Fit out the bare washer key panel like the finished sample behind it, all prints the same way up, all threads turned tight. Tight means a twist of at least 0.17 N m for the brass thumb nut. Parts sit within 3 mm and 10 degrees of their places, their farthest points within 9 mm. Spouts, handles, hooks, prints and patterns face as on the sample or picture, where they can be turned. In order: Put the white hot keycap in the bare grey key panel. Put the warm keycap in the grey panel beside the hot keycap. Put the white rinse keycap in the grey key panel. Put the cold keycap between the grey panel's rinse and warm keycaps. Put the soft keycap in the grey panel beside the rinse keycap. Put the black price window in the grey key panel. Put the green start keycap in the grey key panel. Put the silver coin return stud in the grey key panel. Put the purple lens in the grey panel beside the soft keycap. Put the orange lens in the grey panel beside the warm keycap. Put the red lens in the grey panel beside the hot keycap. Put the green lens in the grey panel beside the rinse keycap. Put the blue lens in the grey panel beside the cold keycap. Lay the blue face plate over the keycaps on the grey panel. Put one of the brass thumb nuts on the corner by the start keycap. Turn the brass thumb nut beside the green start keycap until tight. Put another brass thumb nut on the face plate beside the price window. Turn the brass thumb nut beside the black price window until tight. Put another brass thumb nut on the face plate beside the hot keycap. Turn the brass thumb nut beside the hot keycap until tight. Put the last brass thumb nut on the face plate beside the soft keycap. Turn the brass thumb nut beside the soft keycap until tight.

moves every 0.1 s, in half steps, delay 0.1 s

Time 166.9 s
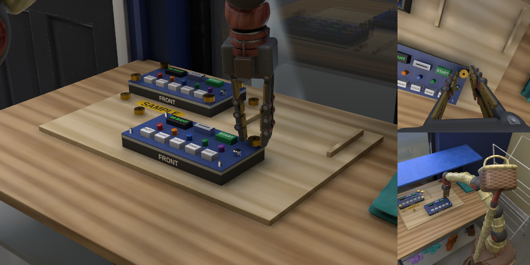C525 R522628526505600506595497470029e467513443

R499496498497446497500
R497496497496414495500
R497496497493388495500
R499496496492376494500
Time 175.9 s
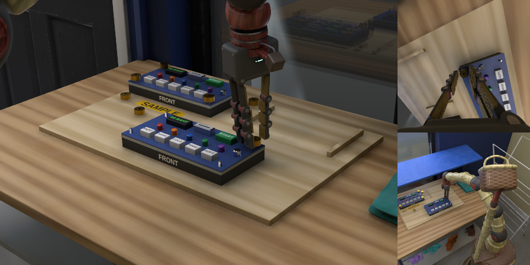C525 R522629526505600505420507440029e467513443

hold
hold
hold
hold
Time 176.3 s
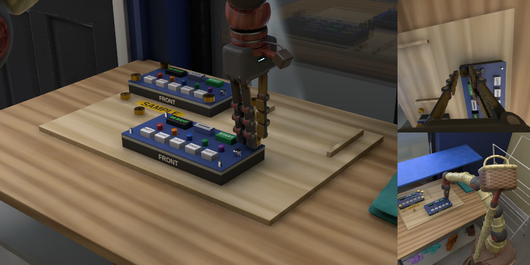C525 R522629526505600505426507433024e467513443

hold
hold
R499496496501524502492
R499496496503550503500
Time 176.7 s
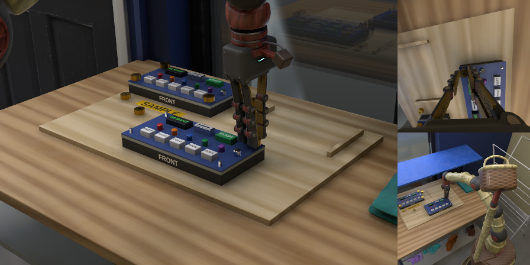C525 R522629526505600505426507433022e467513443

R499496496505582503500
R499496496507604505500
R499496496507618508500
R499496496507622508490
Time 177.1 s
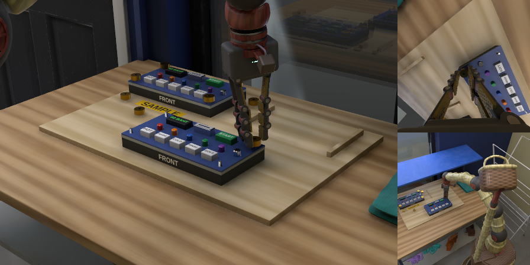C525 R522629526505600506401506487022e467513443

R499496496507622508500
R497496497507622508500
R497496497508622509500
R499496498508622509500
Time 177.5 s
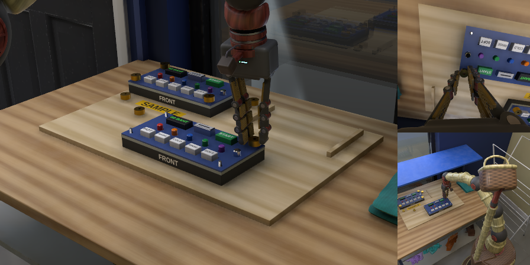C525 R522629526506600505425501566022e467513443

R499496498509622508500
R499496498508622506500
R499496498508620506500
R499496498509620508500
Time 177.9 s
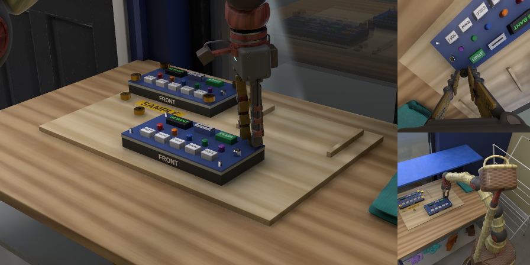C525 R522629526505600504499496600022e467514443

R500496497511622506500
R500496497510618505500
R502496499505596503500
R502496496503568503500
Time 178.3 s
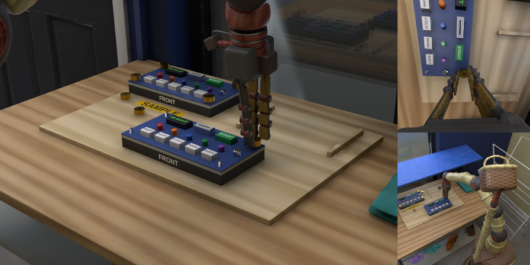C525 R522629526504600506572493569022e467513443

R502496496501536502500
hold
R500496494502506499500
hold
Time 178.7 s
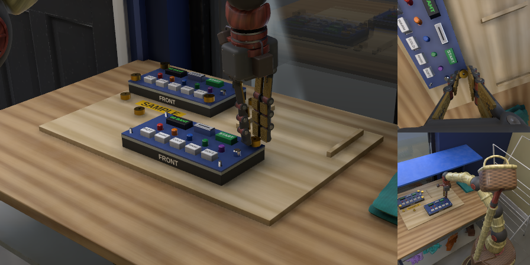C525 R522629526504600505585494553022e467513443

hold
hold
R502496496500526500500
R502496496501548502500
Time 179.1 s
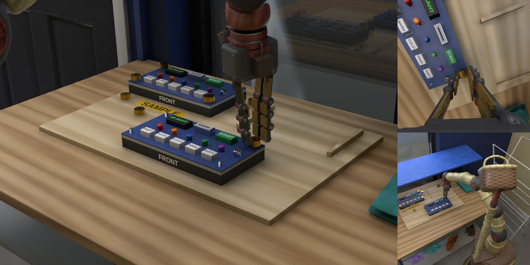C525 R522629526504600506585493552022e467513443

R502496496503566503500
R500496494504572505500
R500496497504572502500
R502496499504570502500
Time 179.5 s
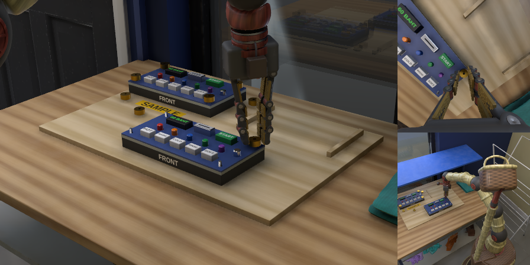C525 R522629526504600505599496510022e467513443

R502496499504564502500
R502496496503554503500
R500496494501532502500
R499496496500514500500
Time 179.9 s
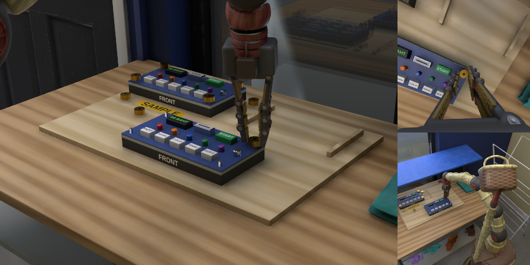C525 R522629526504600506595498470022e467513443

hold
R499496496
hold
R499496496500502500510
R499496496500502500507
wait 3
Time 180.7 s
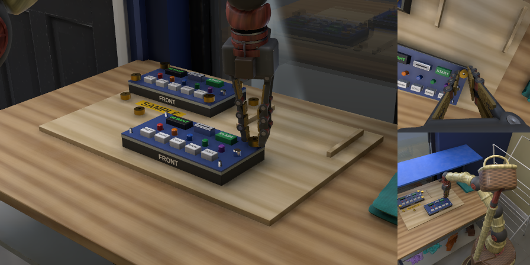C525 R522629526504600506595498468022e467513443

hold
hold
hold
hold
hold
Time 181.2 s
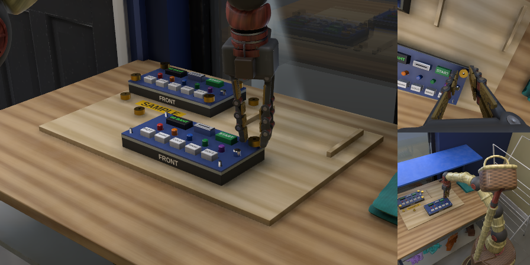C525 R522629526504600506594498467029e467513443

R500492497
R499484496
R487476506502498499500
R468472525503494500500
R448474547503490500508
